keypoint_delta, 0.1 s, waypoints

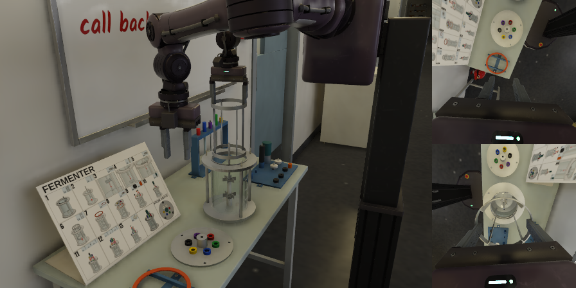R 39 274 1161, 0 100 0, -94 0 33, 98. L -98 309 780, 0 100 0, 97 0 -25, 40. Base. Camera 691, -1 34 94, 100 2 0

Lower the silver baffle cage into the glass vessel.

R500507501505500498496500501 L501500499499500501499500501 B500501500
